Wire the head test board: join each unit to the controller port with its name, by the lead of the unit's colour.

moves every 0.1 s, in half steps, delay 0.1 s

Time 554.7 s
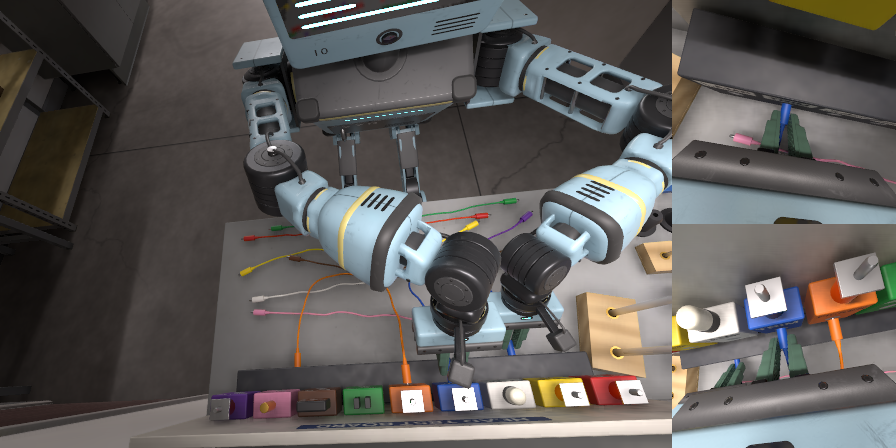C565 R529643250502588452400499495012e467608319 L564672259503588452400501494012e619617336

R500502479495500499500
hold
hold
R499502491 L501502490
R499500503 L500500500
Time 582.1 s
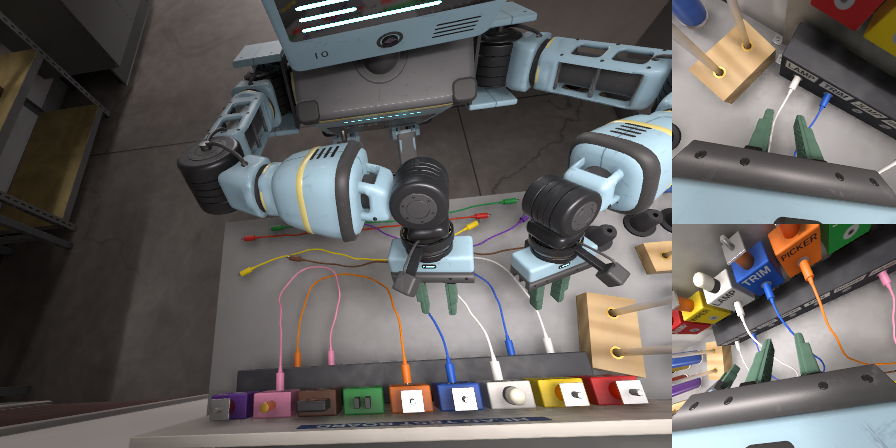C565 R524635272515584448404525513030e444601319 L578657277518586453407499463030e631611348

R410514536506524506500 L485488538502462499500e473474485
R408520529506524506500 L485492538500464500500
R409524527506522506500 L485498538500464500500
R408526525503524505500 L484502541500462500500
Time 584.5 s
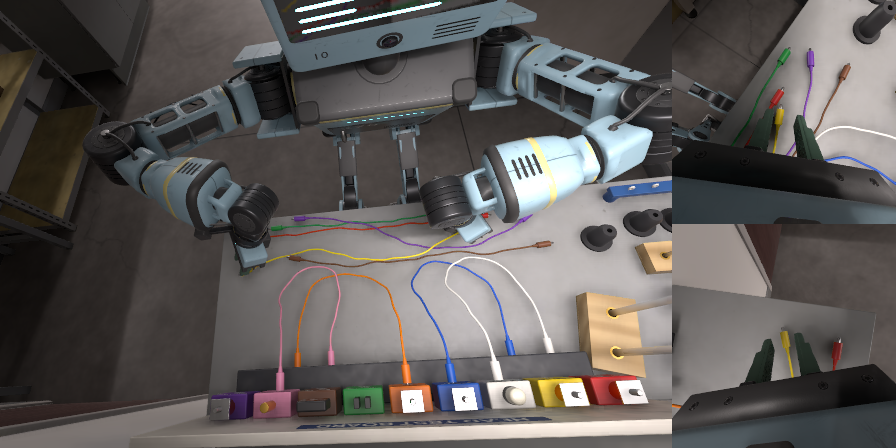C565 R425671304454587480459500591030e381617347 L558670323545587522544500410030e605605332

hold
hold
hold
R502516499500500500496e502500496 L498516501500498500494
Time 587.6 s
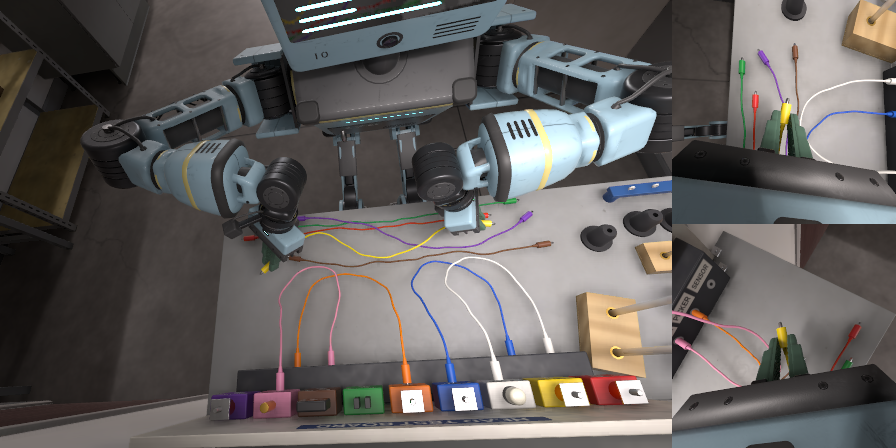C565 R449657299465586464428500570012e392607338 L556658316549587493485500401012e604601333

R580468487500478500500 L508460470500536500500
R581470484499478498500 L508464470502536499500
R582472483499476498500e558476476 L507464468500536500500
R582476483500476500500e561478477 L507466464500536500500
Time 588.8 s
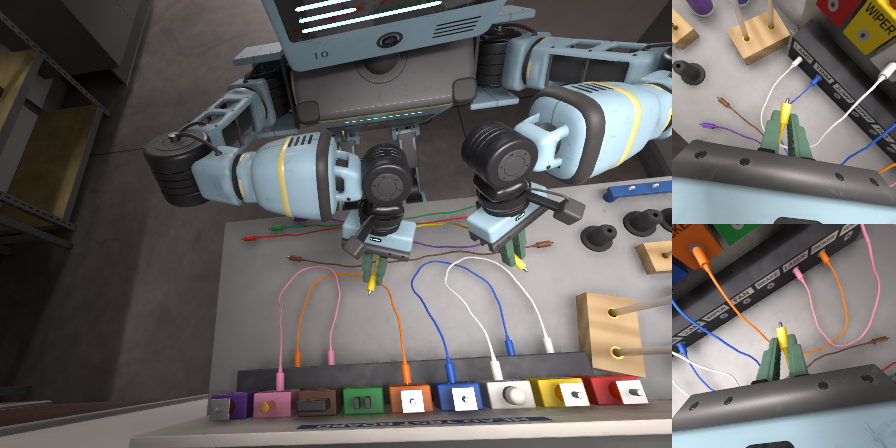C565 R505647285489587451403501524012e435599321 L562640290527587458416500446012e618601342

R576530468497478499500 L504498451500538500500
R566542467500478500500 L504502451501536502500
R556554465500476500500 L503502450501536502500e515512505
R545562465499476498500 L502504451500538500500
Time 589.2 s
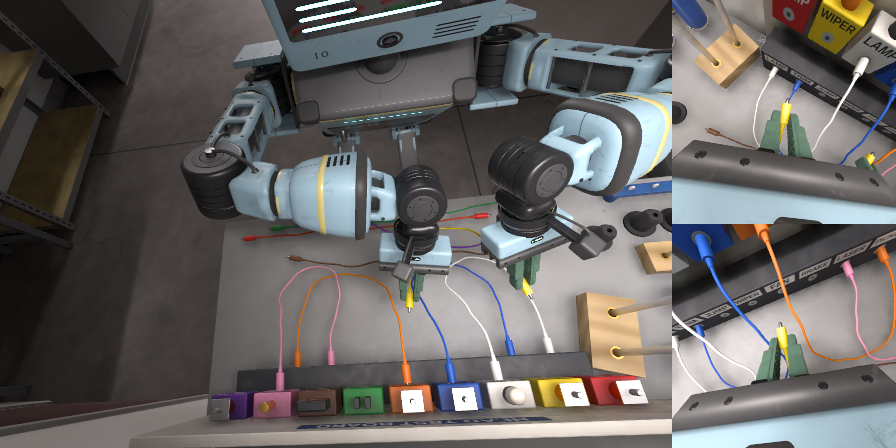C565 R518654279496587450400500509012e444603318 L563640280515587453405500468012e621604342

R534562467499478498500 L503502452500536500500
R525554467499486498500 L504504451500528500500
R521544467500492500500 L504504447500522500500
R516534468 L501506442500512500500
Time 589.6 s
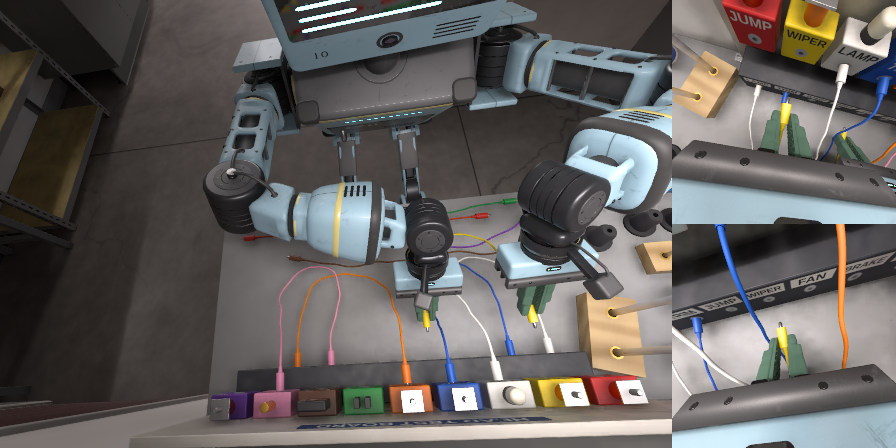C565 R526668270503586450400501495012e450613315 L564641268503587450400500493012e622608341

R512528465 L501506442
R507518473 L500506452
R504510484 L499504466
R502504492 L498502480
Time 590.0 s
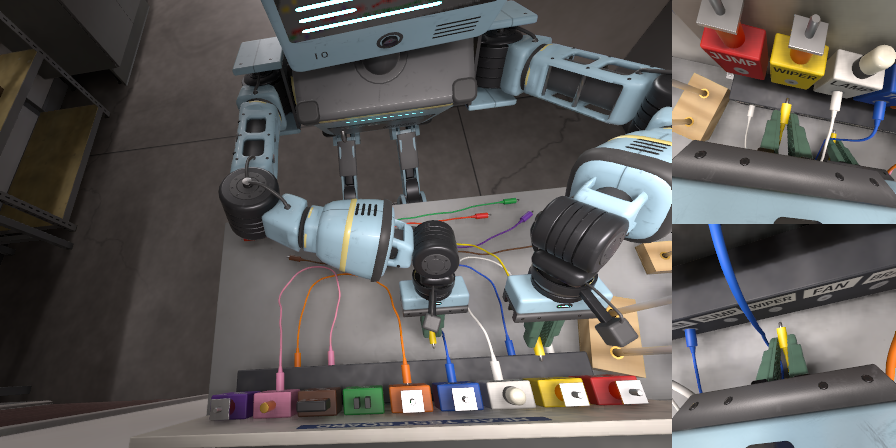C565 R527672265503587450400501495012e453617314 L564642258502587450400500495012e618609338

R500500493 L500502488
hold
R502500499
L500498500
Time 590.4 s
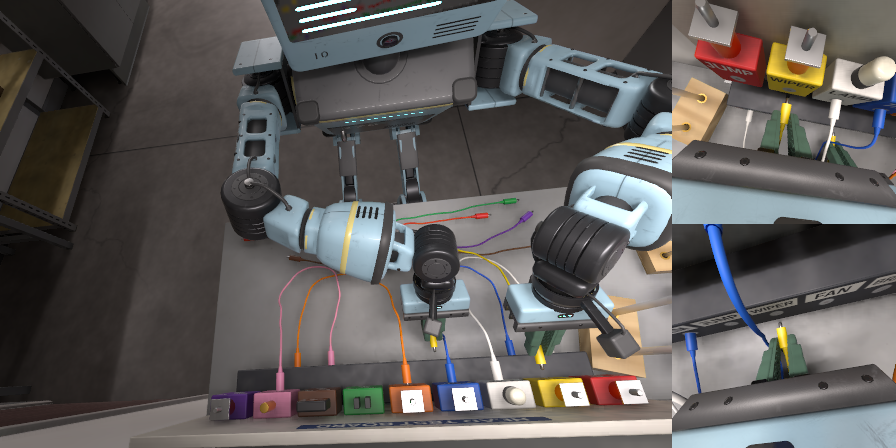C565 R528672264503586450400501495012e453617314 L564642256503587450400500495012e616610336

hold
hold
hold
R501502495 L500498496
R503504489 L502498492
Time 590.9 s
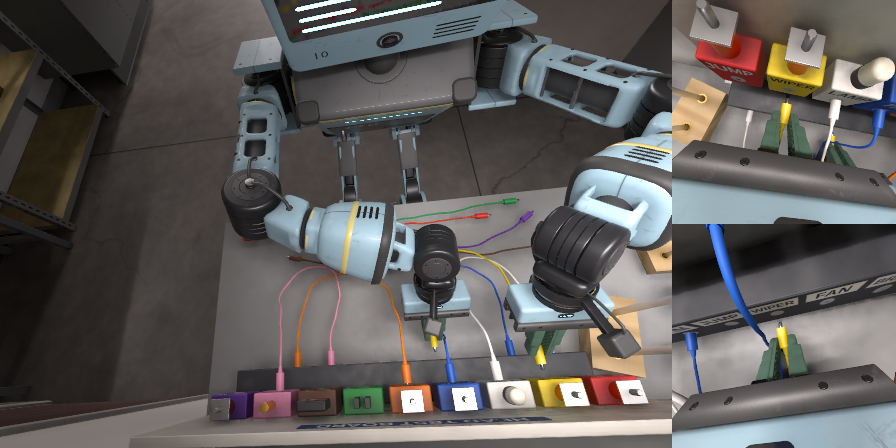C565 R528672264503586450400501495012e453617314 L564642256503587450400500495012e616610336

R504504486 L500498488
R501502486 L502500487
R500500484 L501500486
R502500483 L502502483
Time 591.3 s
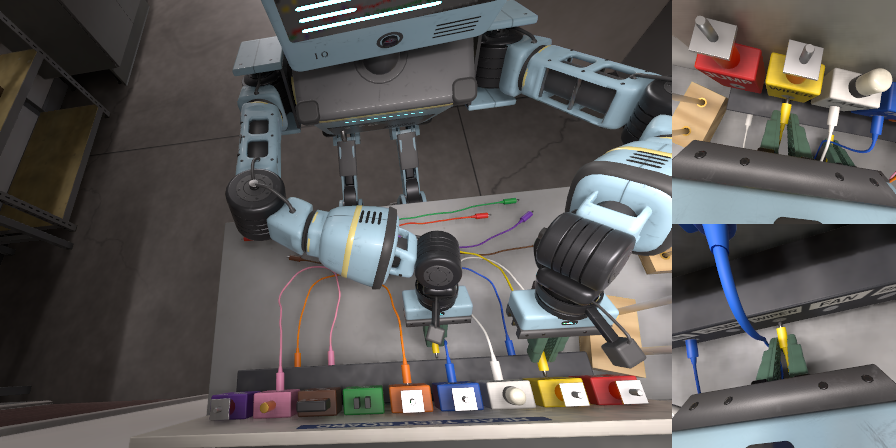C565 R528673261503586450400501495012e455618314 L564642253503587450400500495012e615610335

R502500476 L500502477
R501502469497500499500 L501502469
R501502474 L500502472
hold
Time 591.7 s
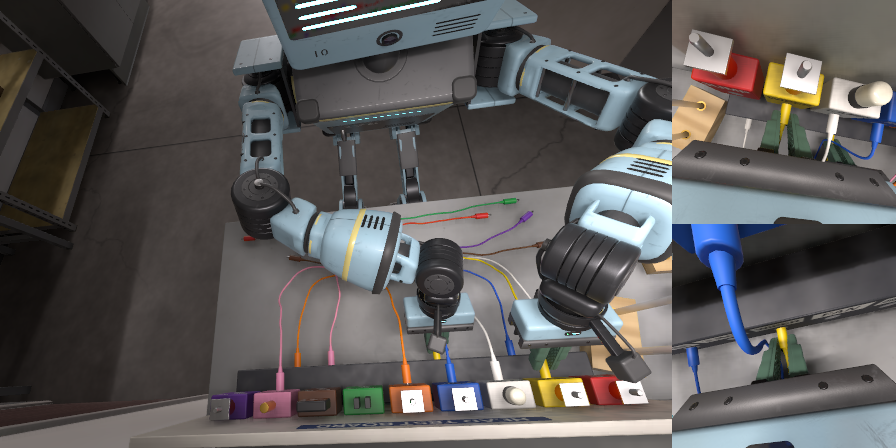C565 R529673258502587451400500495012e457620314 L564642251503588452400500494012e612610333

L501500478494502501500
hold
hold
R499500491 L499500491
R498500501 L498500501
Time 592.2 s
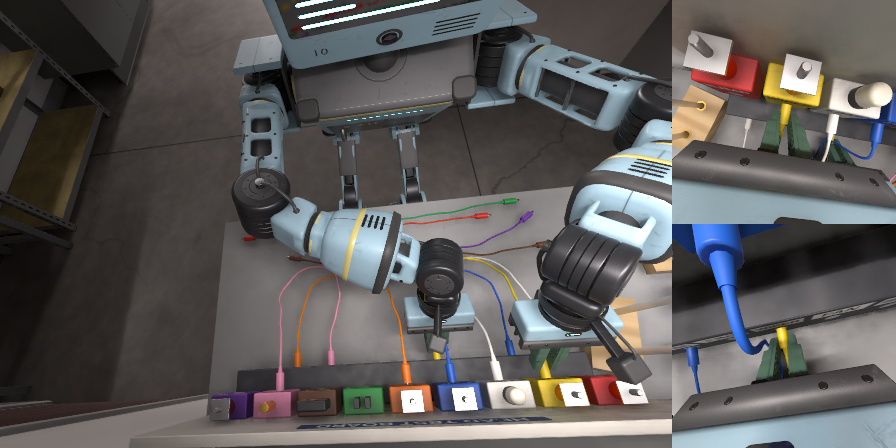C565 R529673258502587451400500495012e457619314 L564642251503588452400500495012e612610333

R498500504 L499500503
R499500503 L499500503
hold
hold
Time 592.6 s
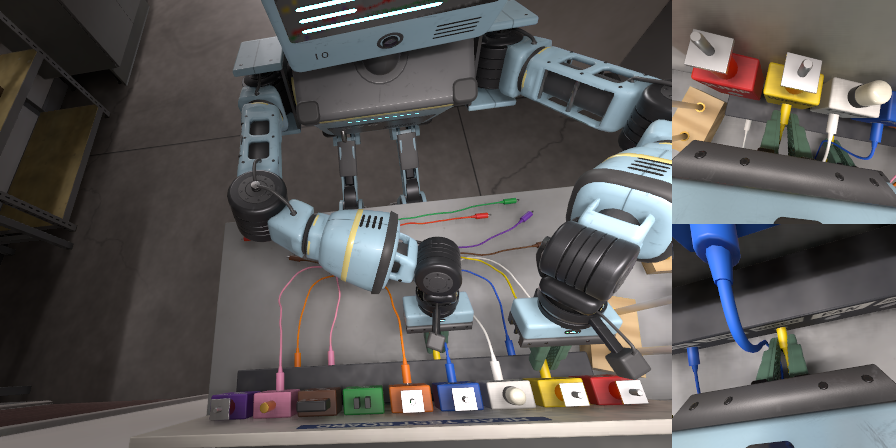C565 R528673258503586449400501495012e455619314 L564642251502586450400500495012e614610334

R499500503500500500515 L499500503500500500515
hold
hold
hold
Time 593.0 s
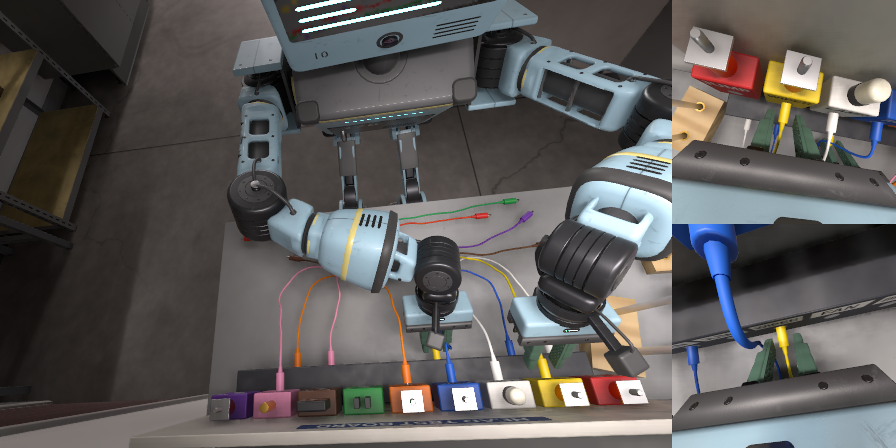C565 R528673259503586449400501495027e455619314 L564642251502586450400500495027e614610334

hold
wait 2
R499486522500500500503 L499488519500500500503
R496472541 L499476538
R488456548500504500500 L501468555500498500500e523478524
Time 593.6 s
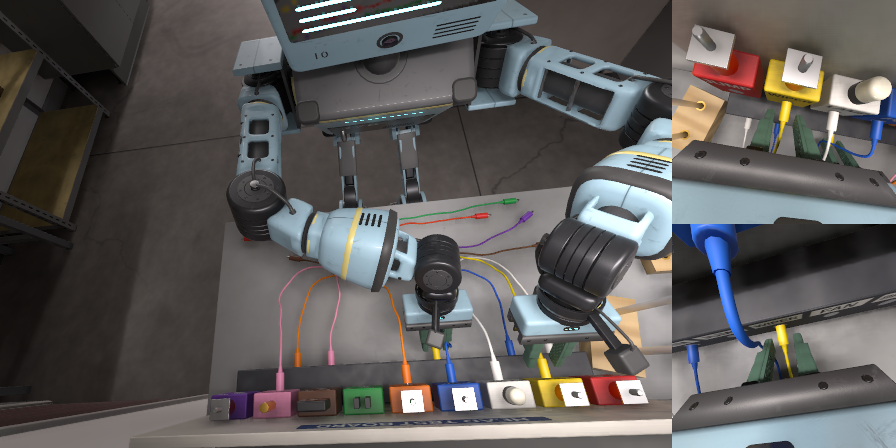C565 R528672260503586449400501495028e455618314 L564641253502587450400500495029e615610335

R483446547503510501500e483456510 L507470561500492500500e523472528
R473442536503520501500 L511478556500482500500e517478522
R467440526500530500500 L513486550502472499500
R464440521500536500500 L516492548502466499500
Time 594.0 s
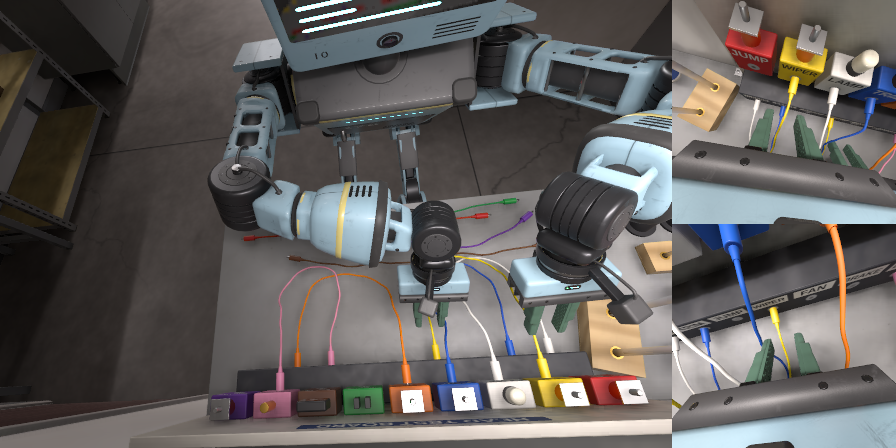C565 R525661270500586450400501503030e451609316 L565635265505586450401500488030e620605341

R463442519501538502500 L518496547499464498500
R459446521501538502500 L522502547499464498500
R454452524500536500500 L523508544500466500500
R444466527500536500500 L525514543500466500500
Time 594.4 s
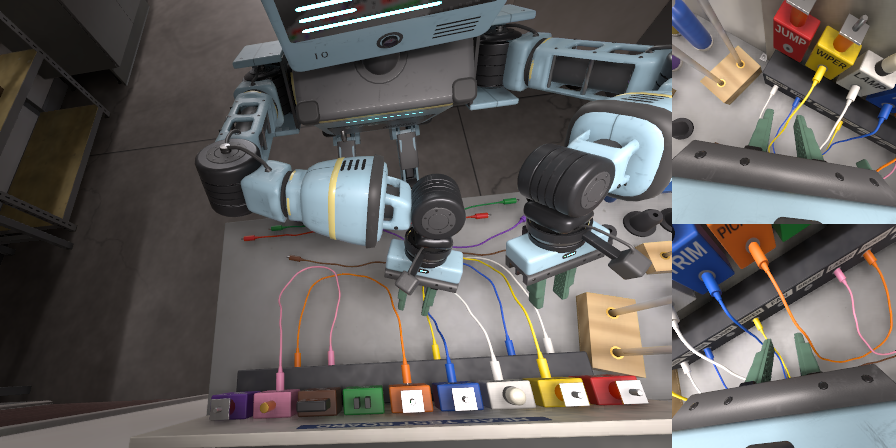C565 R516648275486586452405501530030e450602319 L569634275519586453407500463030e621602343

R436482532503538501500 L525518543500466500500
R435498535503538501500 L526522541500466500500
R435510535500538500500 L526526538502466499500
R435520535500536500500 L527530535502466499500e506500506
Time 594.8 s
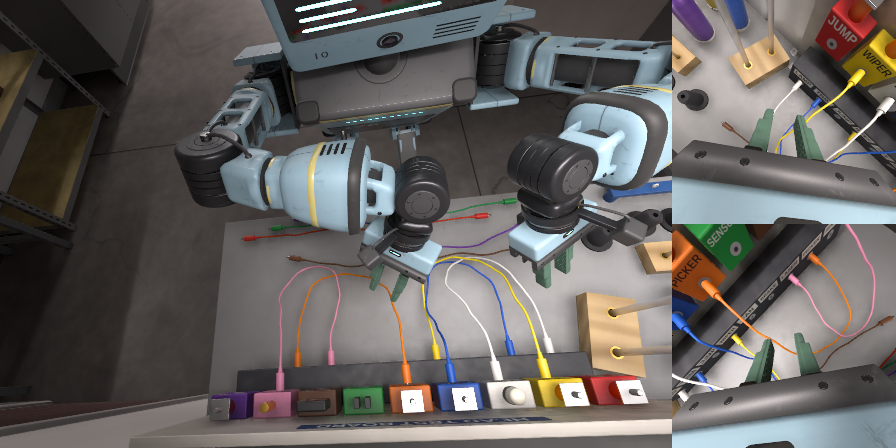C565 R504643282473587458416501555030e443598320 L574638284529586459419499441030e624603345

R437522534501536502500e464498505 L526532533500466500500
R437522534503538501500e466498505 L524530534500466500500
R438520536503538501500 L525530536500464500500
R438522536502536499500 L525530536500464500500
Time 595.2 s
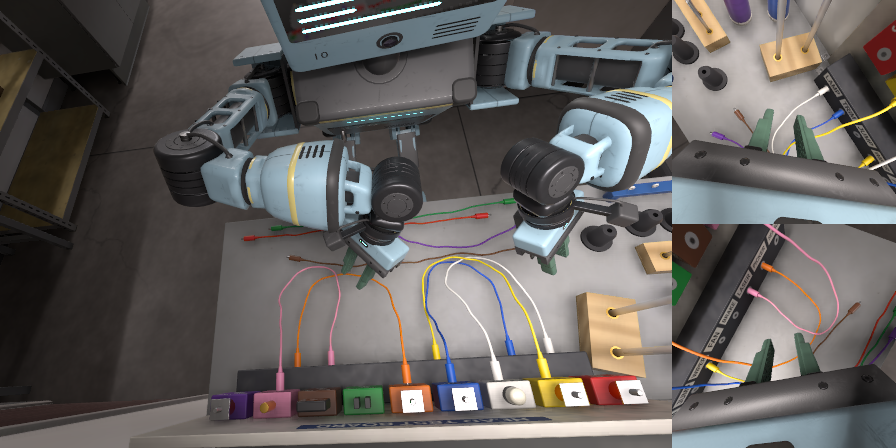C565 R488648290461587468437500578030e433598322 L581646293540587470440500420030e626604347

R438522536500536500500 L525530536499466498500
R438522536501538502500 L524530534499468498500
R438522536501538502500 L524530534502466499500
R439522535502536499500 L524532534502466499500
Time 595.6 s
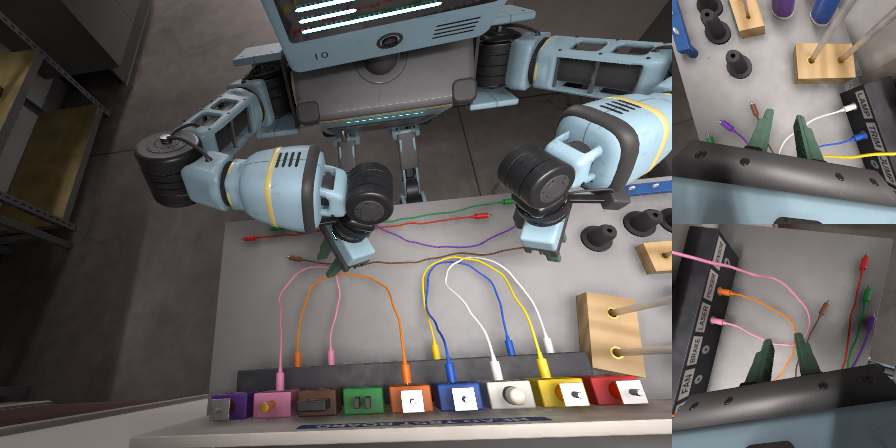C565 R476653297455587478458500591030e426599323 L585652300546586479459499409030e628606348

R439522535502536499500 L522534534500466500500
R442524536501536502500e455508514 L521536532500466500500e510510506
R445530534501536502500e458510515 L519538529500466500500e507500505
R452540530500538500500 L512540521500466500500e500498500
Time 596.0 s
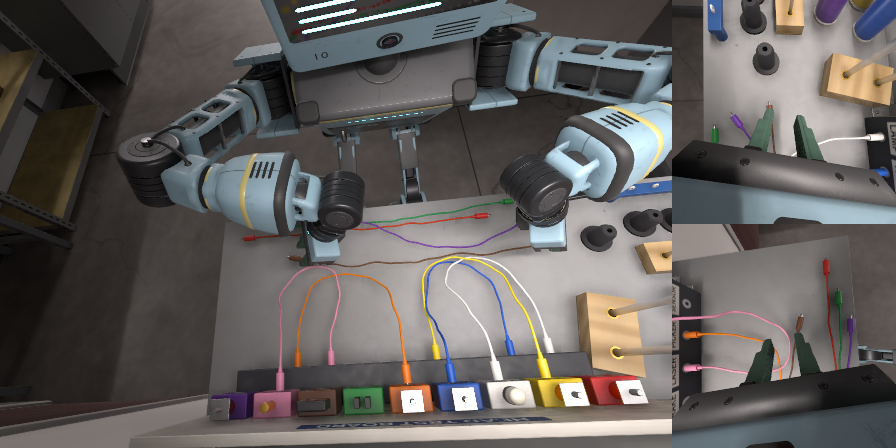C565 R463658305451587492484500599030e415602325 L590659307550586492484500401030e631609349

R463548524502536499500 L506544515500466500500e496504493
R481550515503534501500 L502542508500470500500
R495542507501530502500 L502534503500474500500
R501528502500518500500 L501522502
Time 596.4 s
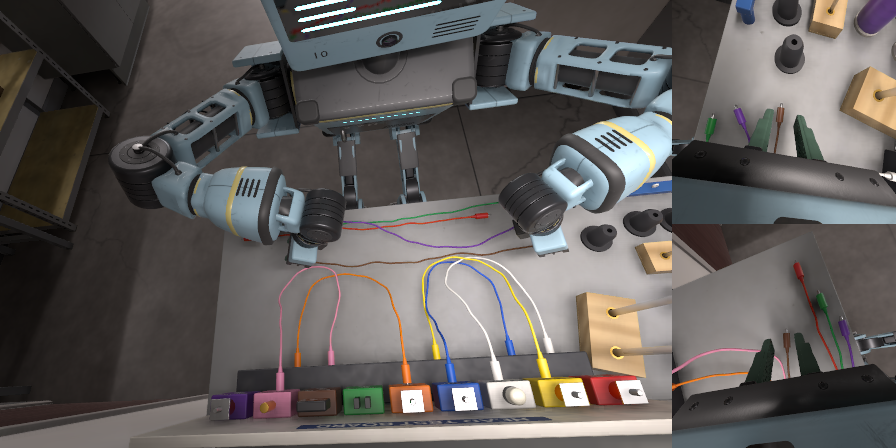C565 R455667310450587506511499599030e409607326 L592668310550586505509500400030e630610348

R500514500 L498510501500496500500
L498504501
hold
hold
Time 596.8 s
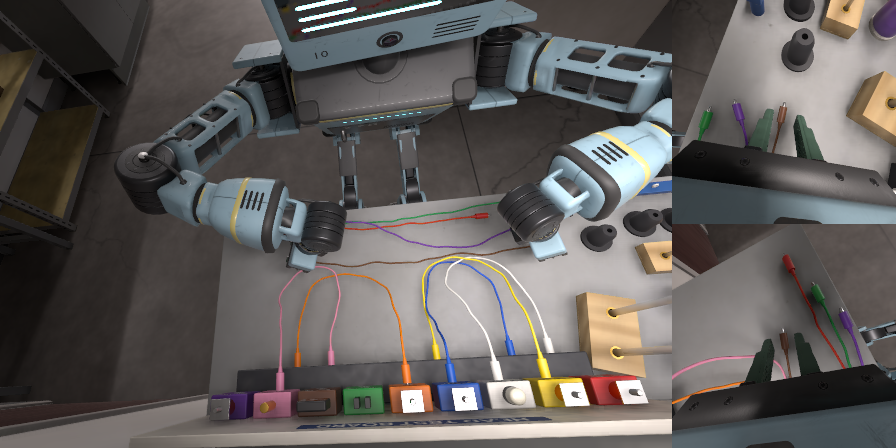C565 R455671310451587510519499598030e410609325 L592671311550586508516500401030e630612346

hold
R501518497500504500496e506494499 L500514500500502500496
R500534496498508501500e512490498 L503530501
R501536497498506501500e511496496 L503536501
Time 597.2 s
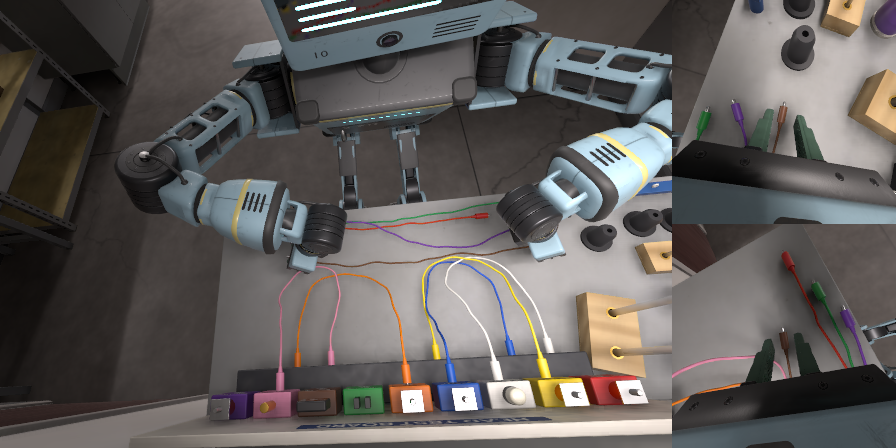C565 R455675310451586511521500598026e411608325 L592675311550586508515500401026e630613346

R500530500e502506496 L502532499498500501500
R498524501e500512496 L498524501
R500520500 L498520501
L500510500
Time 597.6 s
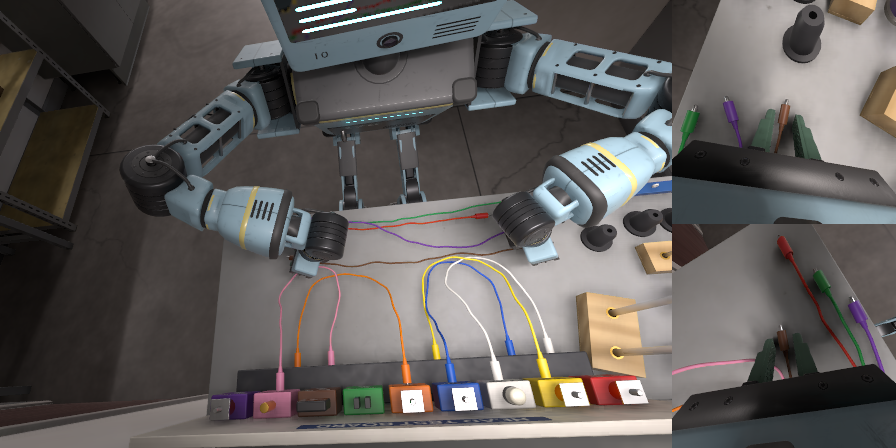C565 R455680310451586511522500597026e412609324 L593680311549587507515500401026e630616345

R500504500
hold
hold
R500504500500500500475 L502502499500500500474
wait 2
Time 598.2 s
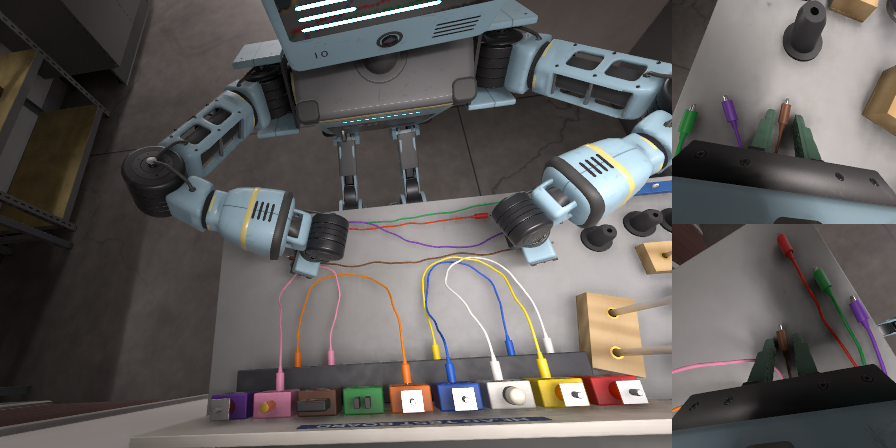C565 R455680310451586511522500597021e412610323 L593681311549587507515499401020e630616345

hold
hold
hold
R502486496499486498500 L496482505502514499500
R504468495499470498500 L492460509503528501500
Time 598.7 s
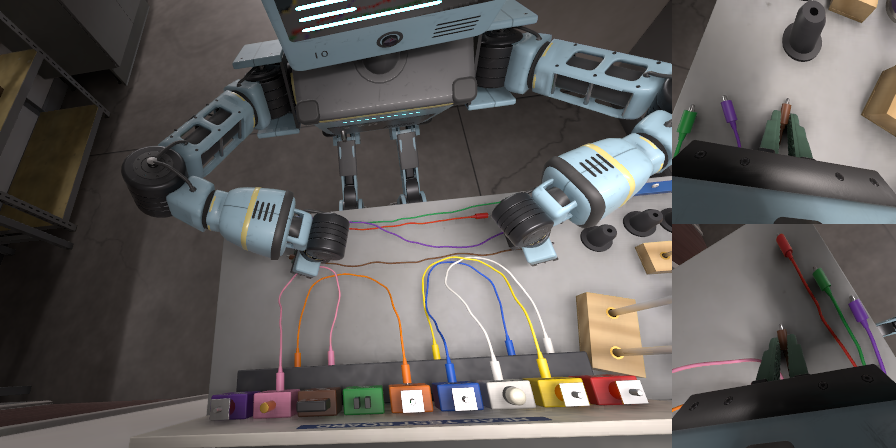C565 R455680310451586511522500597012e412610323 L593681311549587507515499401012e630616345

R507454496500464500500 L485440511501532502500
R509450495501464502500 L478434510500532500500
R509452492500464500500 L463440500500532500500e484462500
R510454490500462500500 L449446488500532500500e471458489
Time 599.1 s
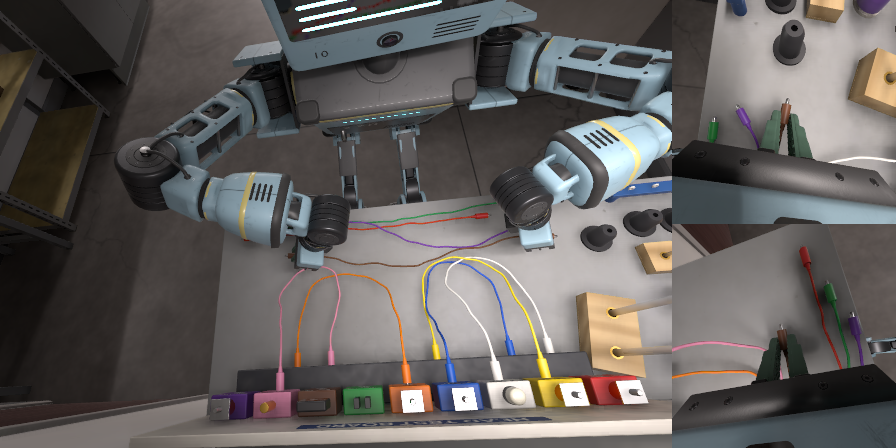C565 R457672309450587499498500600012e412605325 L589669313549587496492500400012e631611348

R512454489500462500500 L440454479502532499500
R515454487500464500500 L437462474502534499500
R518456483500464500500 L435466471501532502500
R518456483498464501500e502474512 L435466471501532502500
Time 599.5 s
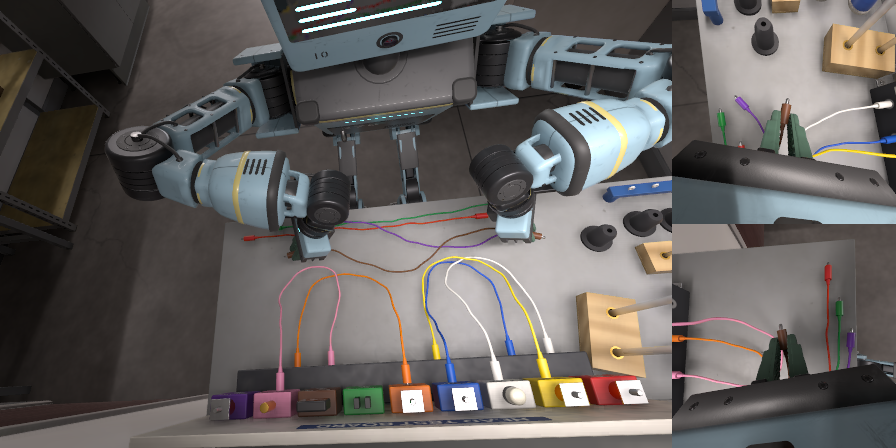C565 R460661306453587484468500595012e411600328 L575658308547587483465501406012e621603343

R518456483498464501500 L433468472500532500500
R520456482500464500500 L433470472498532501500
R519458477500464500500 L431472468500534500500
R519460473500464500500 L431474468500534500500e453482483
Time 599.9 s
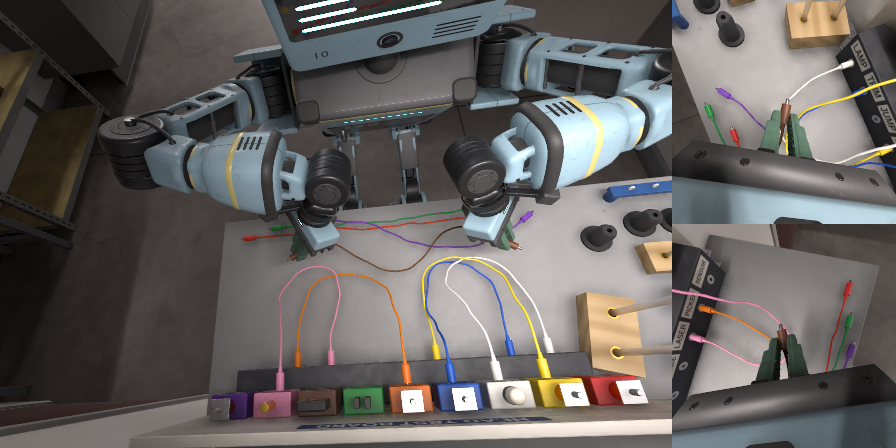C565 R463652303458586473446500584012e411596330 L563652303542587473446500416012e613600339

R518466467500464500500 L431480468501532502500e454484485
R518470462500464500500 L430482466501532502500
R517476458500464500500 L428488463500532500500
R518480455499464498500 L426496464498534501500
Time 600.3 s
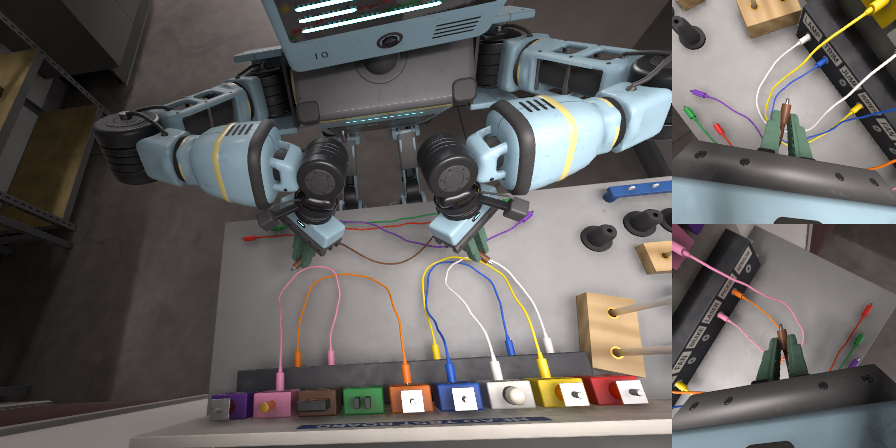C565 R467644296466586463425500567012e411595331 L548647296534587465427501432012e603597335

R517486453497464499500 L428504463499532503500
R514490453498462501500e493508500 L430510462501532502500
R512494449500462500500 L433520460500534500500
R512498449500464500500e489524493 L437528458500534500500
